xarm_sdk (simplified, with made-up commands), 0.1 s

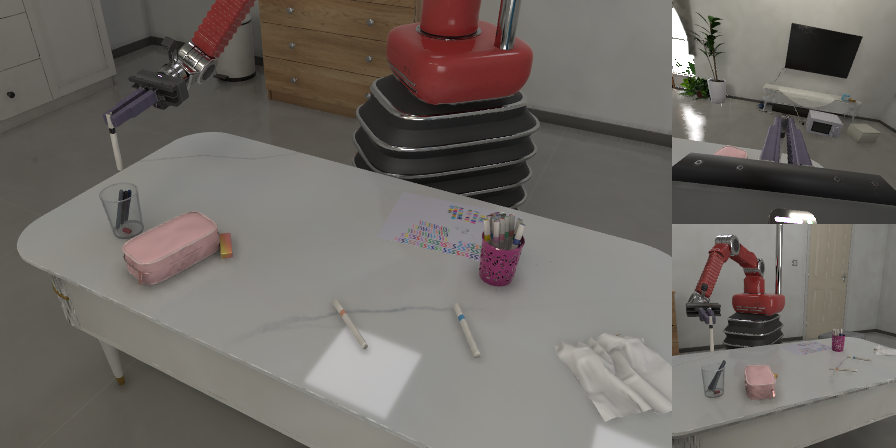R 888 232 270, 70 70 -14, 71 -70 1, 11. Camera 730 1416 765, -22 -79 -57, -96 27 -1
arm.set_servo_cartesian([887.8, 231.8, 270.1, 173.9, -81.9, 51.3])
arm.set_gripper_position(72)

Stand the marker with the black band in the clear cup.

arm.set_servo_cartesian([886.8, 231.7, 266.6, 174.2, -81.9, 51.1])
arm.set_gripper_position(0)
